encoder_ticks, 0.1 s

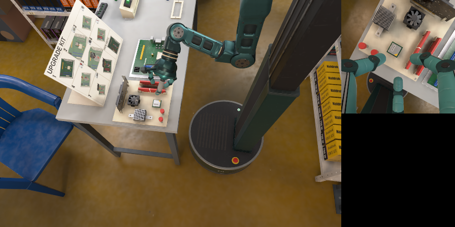R joints -1 -11 128 50 -95 96, 368 113 135, 32 18 -93, 6 -98 -17, 49, tips 0 -33 153, 28 16 152, -29 16 152. Torso joints 823. Base. Camera 158 593 968, 15 -39 -91, -98 -18 -9
2042,1923,3505,2621,968,3143,49,0,-33,153,28,16,152,-29,16,152,823,0,0,2048

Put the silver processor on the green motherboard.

2019,2004,3375,2649,949,3199,49,0,-33,153,28,16,152,-29,17,152,823,0,0,2048
